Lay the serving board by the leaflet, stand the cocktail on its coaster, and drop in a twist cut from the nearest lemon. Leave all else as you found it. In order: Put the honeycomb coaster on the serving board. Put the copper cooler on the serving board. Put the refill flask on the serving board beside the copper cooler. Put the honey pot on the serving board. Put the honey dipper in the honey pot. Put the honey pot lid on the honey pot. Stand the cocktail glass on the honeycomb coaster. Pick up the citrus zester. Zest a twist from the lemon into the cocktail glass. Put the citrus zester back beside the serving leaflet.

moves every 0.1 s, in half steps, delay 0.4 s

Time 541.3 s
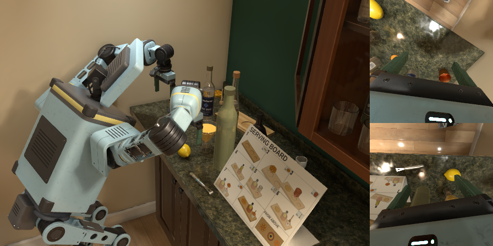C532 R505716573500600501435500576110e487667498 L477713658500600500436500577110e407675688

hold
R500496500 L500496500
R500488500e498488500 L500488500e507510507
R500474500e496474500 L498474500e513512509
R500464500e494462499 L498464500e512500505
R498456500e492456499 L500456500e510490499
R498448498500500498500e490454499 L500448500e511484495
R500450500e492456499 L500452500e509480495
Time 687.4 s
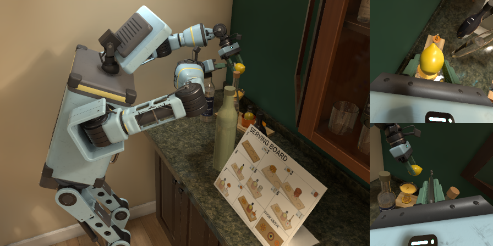C532 R545661641581511558555449433013e506653532 L566690683541581458425503434055e470664704

R534454457536510507500 L427514421520522514500e497478497
R539452455536510507500 L429522423517526511500
R540452451536510507500 L429528423517528506500
R541452449534510507500 L432534427518528505500
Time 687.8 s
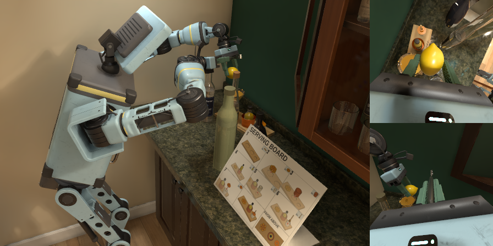C532 R549650631586501552550473418013e507656526 L554689665523591467419499441055e469659702

R542452447534510507500 L435540428516528502500
R542448445536508507500 L438548427517526500500
R541448443536508507500 L443556431520520499500
R539450442535508505500 L446562434517516500500e518498475
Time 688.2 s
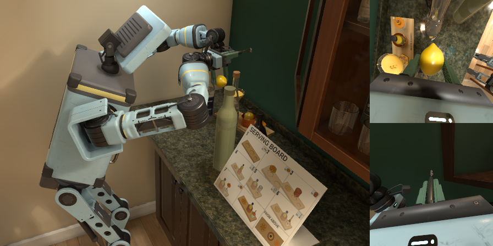C532 R557640620589494544544499410013e508659520 L538694649511597477410500457055e469657702

R533456448531508503500 L449566438514512503500
R525464458525506503500 L452570441511508504500
R518472469516504502500 L453574439509504504500
R508486484508502501500 L455574440507500505500
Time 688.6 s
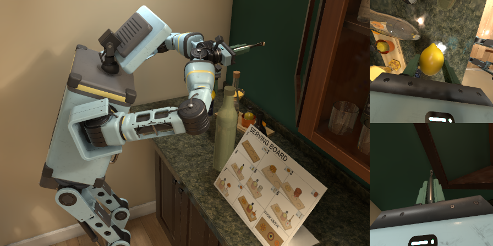C532 R566629608593488536538525411013e508661516 L525705634508599490404505474055e472657698

L455574440504498506500
L455574440502494505500
L455574438502492505500e529524447
R500500500 L458574443500492504500
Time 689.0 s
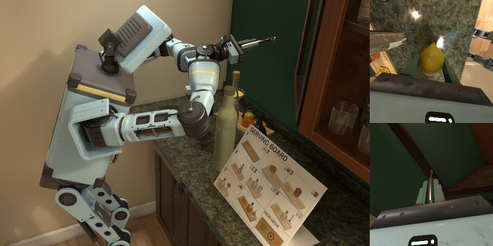C532 R571622600594484530534540415013e508661514 L515721621506600498402505479055e478661690

L464572450499492504500
L476566467499494504500
L486558482
L494546493
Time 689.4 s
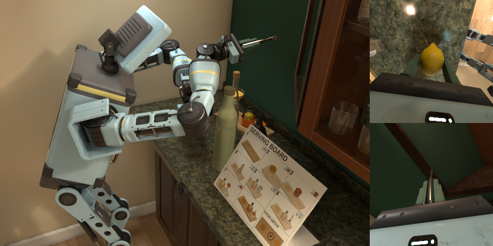C532 R571622600594484530534540415013e508661514 L505737608502600501403502475055e485667679

L498534499
L500526500
L500518500
hold
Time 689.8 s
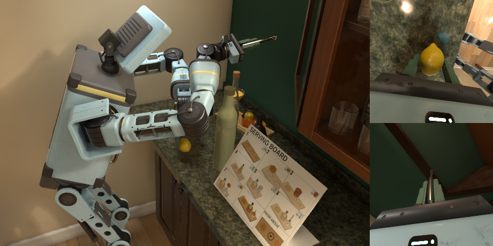C532 R571622600594484530534540415013e508661514 L500751601500600500404500472055e487675674

hold
hold
hold
L499506502500498500518
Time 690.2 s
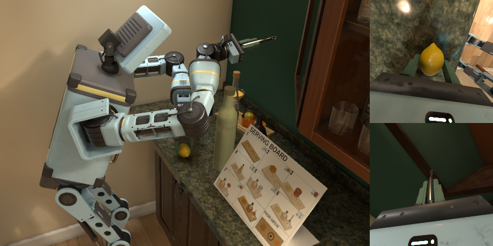C532 R571621600594484530534540415013e508661514 L500756601500600500404500472055e487677673

hold
hold
hold
L500496500
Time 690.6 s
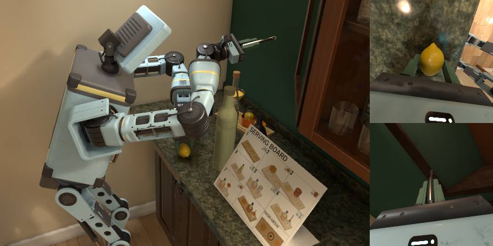C532 R571622600594484530534540415013e508661514 L500756601500600500404500472056e487677674

L500478500
L500458500
L503442499
L505432498496498499500e493456508
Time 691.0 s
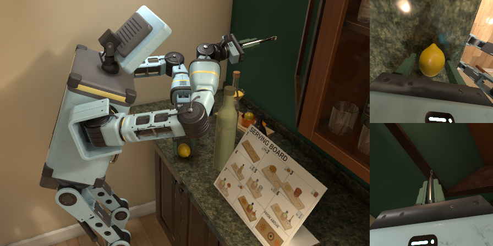C532 R571622600594484530534540415013e508661514 L500757601500600500404500471073e487677674

L515426495489488496500
L524424494483480494500
L530426494479476494500
L532428495478474491500
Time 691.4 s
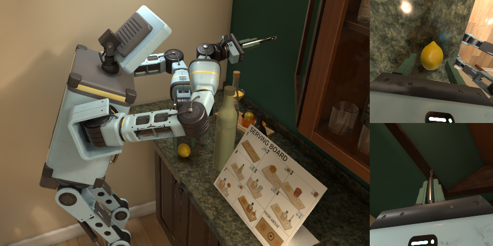C532 R571622600594484530534540415013e508661514 L500747601501600500404501471073e486670675

L534430496478472491500
L534432500477474493497
L537428504477474493500
L536428507477472493496
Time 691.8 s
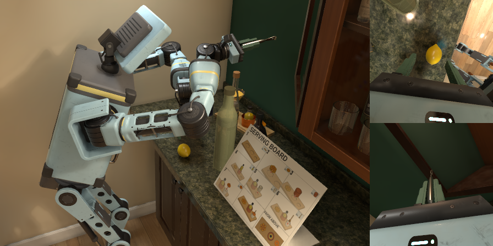C532 R571622600594484530534540415013e508661514 L506730600507599487410500456073e483664682

L535428509476472495500e478478530
L536426512475474497496
L539422515475474497500
L542422518477472500496
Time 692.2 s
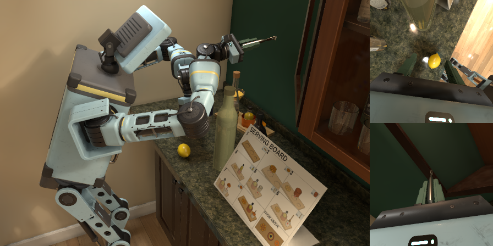C532 R571622600594484530534540415013e508661514 L514715600517595473421497439066e479661689

L543418523476474501500
L542414525476474501496
L545414528476474501500
L546412530473474503496
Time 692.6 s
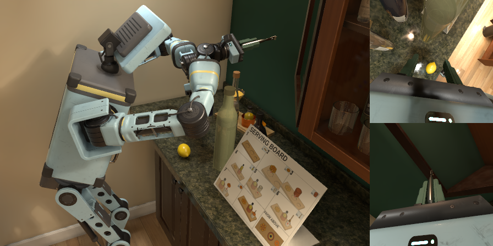C532 R571622600594484530534540415013e508661514 L522699603526588461435486425058e474657694

L549412534473474503500
L552412537474476501496e489482506
L555412540475474499500
L555414540475474497500
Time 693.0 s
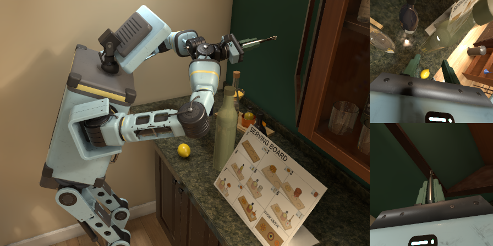C532 R571622600594484530534540415013e508661514 L531681608534581451451471418050e471655697

L554420538477474498500
L553422535476474495500
L548426525474474494500
L543428516474476496497
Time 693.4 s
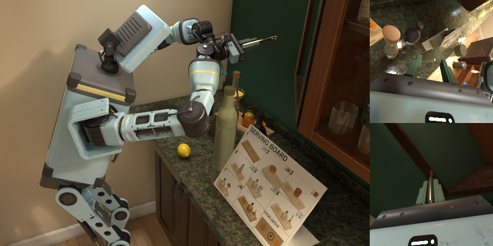C532 R571621600594484530534540415013e507661514 L543661616544570444468454417046e469651698

L537430504471480497500
L533432493468482499500
L529434481466484500500
L525436475466488500500
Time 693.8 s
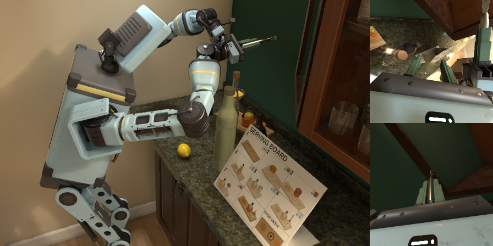C532 R571622600594484530534540415013e507661514 L554645622557558442482440422046e470648696

L525442467468492500500
L525452462471494502500
L525468462478494502500
L523484468485496501500
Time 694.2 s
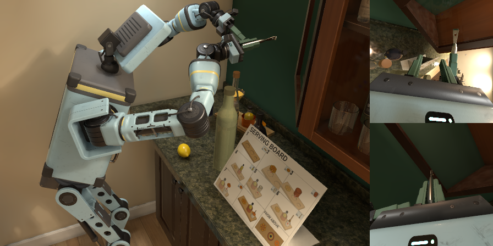C532 R571622600594484530534540415013e507661514 L561630620565544438491423437043e472646690

L515494482
hold
hold
hold
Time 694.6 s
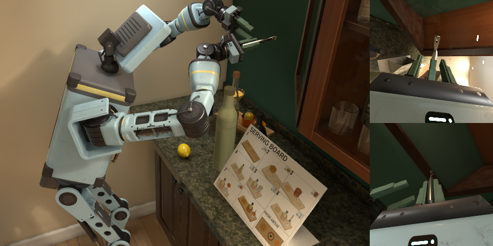C532 R571622600594484530534540415013e507661514 L567621612567532434495412452043e475644683

hold
hold
L511506487498500506500
L523510474495502509500
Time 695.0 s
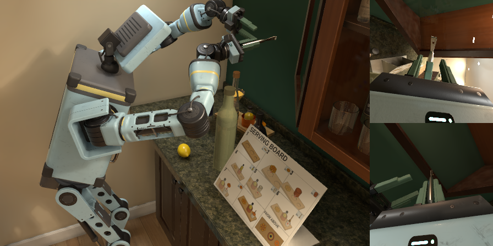C532 R571622600594484530534540415013e507661514 L568620611568531433495411454043e476645682

L530514466497502507500
L532516467499500504500
L526514471
L518512481
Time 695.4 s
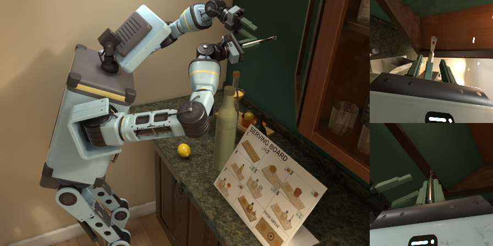C532 R571621600594484530534540415013e507661514 L570621609567532433497411455043e478645678

L510506491
hold
hold
L500500500500500500460
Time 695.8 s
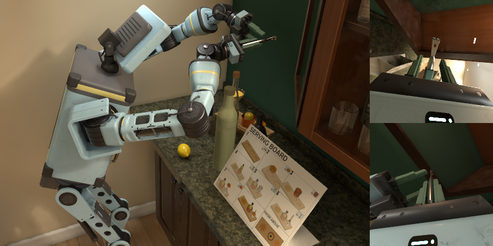C532 R571622599594484530534540415013e507661514 L576624602565532432499410456043e481645669

L500500500500500500460
L500500500500500500460
L500500500500500500473
hold
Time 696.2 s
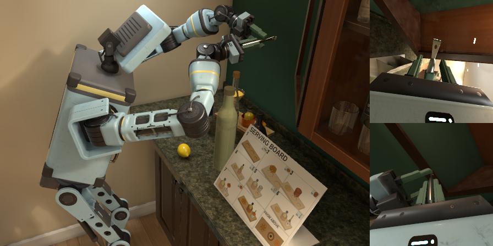C532 R571622600594484530534540415013e507661514 L576624602566532432499410456043e481645669

hold
hold
hold
R501496498501500498522
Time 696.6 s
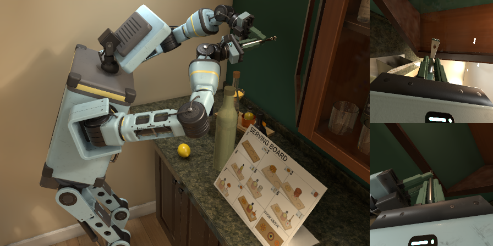C532 R571622600594485530534540415013e507661514 L576624602566532432499410457015e481645669

hold
R500500500
hold
R492504499
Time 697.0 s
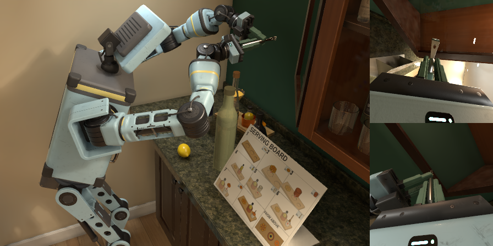C532 R571622600594485530534540415013e507661514 L577624602566532432499410457015e481645669

R475506493
R458508486
R445508481
R439510481
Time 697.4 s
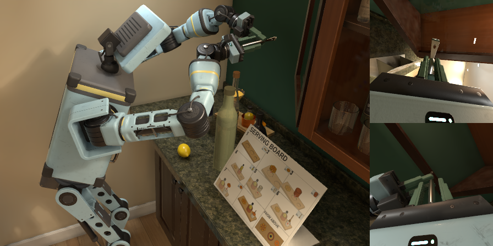C532 R571621599594484530534540415035e507661514 L577624602566532432499410456015e481646669

R437510480e492490476
R444510483e493492478 L496508505502502501500
R456508485 L489526513506508500500
R473502492 L478544524511514498500
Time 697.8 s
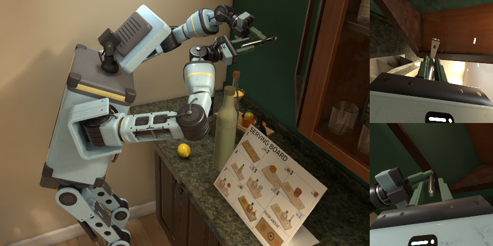C532 R561623596594484530534540415035e507662508 L577624602566532432499410456015e481645669

R490502498 L469566531516520498500e494532560
L456578530519526496500e490540567
L446586524519530496500e487546568
L439584515519530495500e488546560
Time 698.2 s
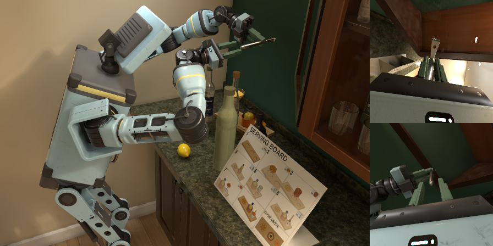C532 R550625593594484530534540415035e505661505 L575628603563535430497412453015e481649674

L435588507520530493500
L428582498521532491500
L423582490519532490500
L421576478518530487500
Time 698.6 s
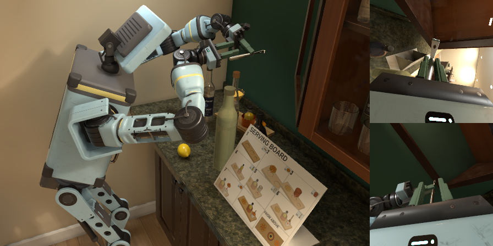C532 R549625593594484530534540415035e505661505 L565645609550542425485419444015e478658688

L421570472516528485500
L419566465517528483500
L418564462517526483500
L421564459516524480500
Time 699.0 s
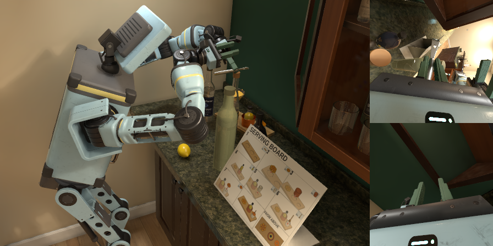C532 R549625593594484530534540415035e505661505 L548663609536550421465429439015e474668698

L425564456517520477500
L431568452520516476500e500496500
L439572447522512476500e509490486
L451578443525508480500e522488470
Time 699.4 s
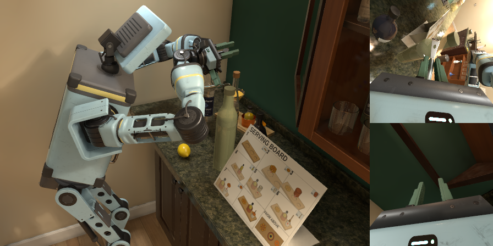C532 R549625593594484530534540415035e505661505 L531678601527556422444443440015e472673703

L467582440527502480500e532482450
L480586439531498482500e543490433
R501498498502500501500 L493584435529496485500e548494413
L502586432530496490500
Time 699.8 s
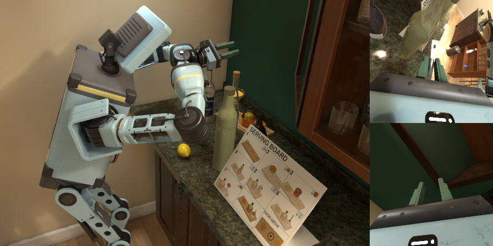C532 R549625593594484530534540415035e505661505 L516693591529563428429463440015e474672700

R498498499500500500500 L509578433528498494500
L509582431529502498500
L511582431528508504500
L512580434526510510500e518516396
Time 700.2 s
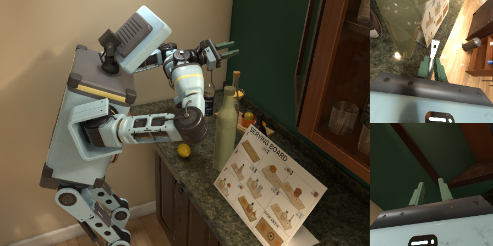C532 R549625593594484530534541415035e506661505 L513712577538573443427486433015e484670682

L514582435524512511500e510524395
L518582436520514514500
L521578444516512515500
R502502501 L518574458510508512500
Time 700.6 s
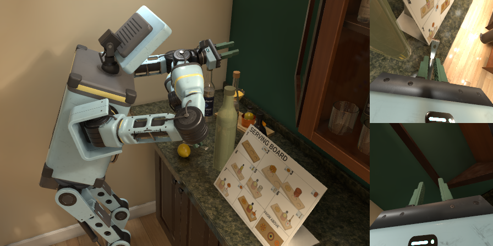C532 R549625593594484530534541415035e506661505 L516730563536583458424501435015e490674659

L514562475504504506500
L509554488501502503500
L503544497
L500530500
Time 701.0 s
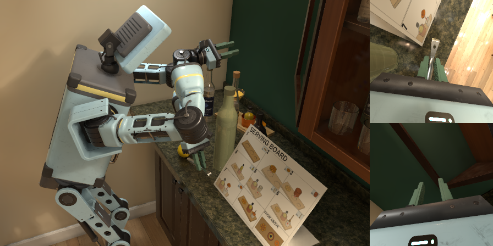C532 R549625593594484530534541415035e505661505 L520747550523592469418501443015e490683639

L500522500
L500514500
hold
hold
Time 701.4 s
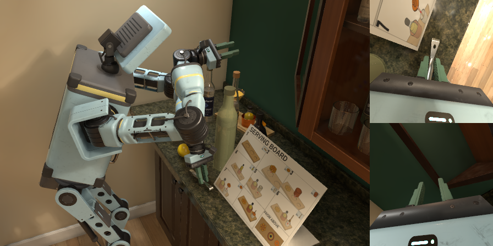C532 R549625593594484530534541415035e505661505 L521758547521593469417500444015e489689636

hold
L500500500500500500518
hold
hold
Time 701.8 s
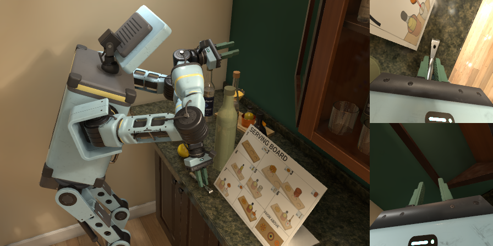C532 R549625593594484530534541415035e505661505 L521760547521593469417500444015e489690636

hold
L499488502
L495468507
L491446514
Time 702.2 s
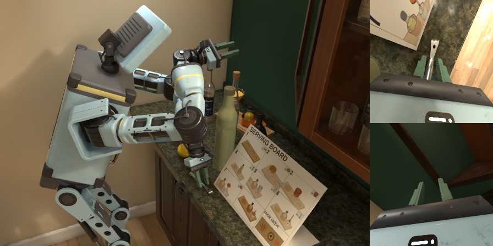C532 R549625593594484530534541415035e505661505 L521760547521593469417500444033e489690636

L484430520
L472422528
L459416540
L452420548e501440558
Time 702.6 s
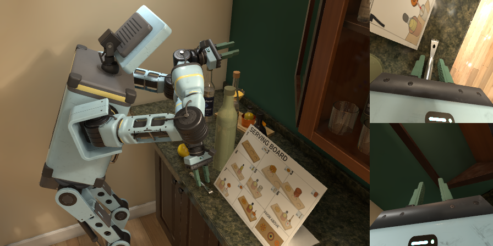C532 R549625593594484530534541415035e505661505 L520756548521593469417500444033e489686638

L449428549e498444557
L456442543e495458547
L464456533501500503500e495470536
L477474521e496482522
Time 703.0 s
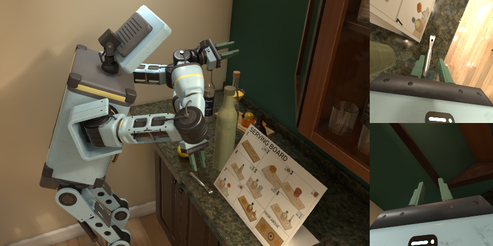C532 R549625593594484530534541415035e505661505 L513738555522593469417501444033e490674649

Le498494510
hold
hold
hold
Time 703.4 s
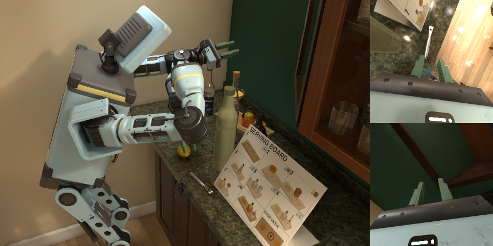C532 R549625593594484530534541415035e506661505 L505727564522593469418500443033e489668657

hold
hold
hold
hold
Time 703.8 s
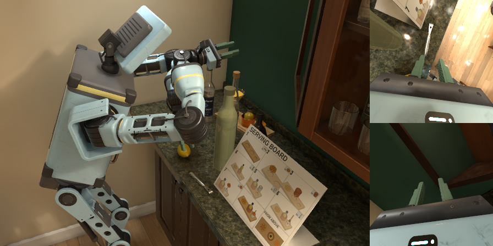C532 R549625593594484530534541415035e505661505 L504727564521593470418500443033e489667658

hold
hold
hold
hold
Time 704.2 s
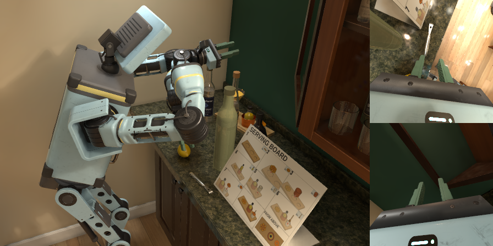C532 R549625593594484530534541415035e505661505 L504727564521593470418500443033e489667658

hold
hold
hold
hold
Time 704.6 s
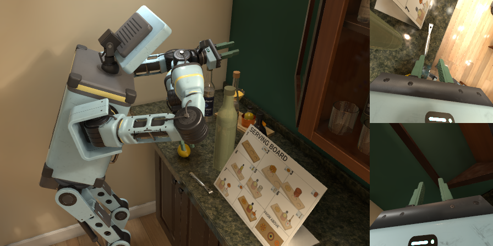C532 R549625593594484530534541415035e505661505 L504727564521593470418500443033e489667658

hold
hold
hold
hold
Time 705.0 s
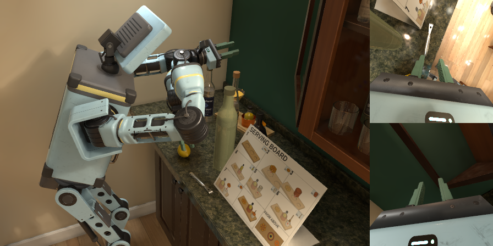C532 R549625593594484530534541415035e505661505 L504727564521593470418500443033e489667658

done
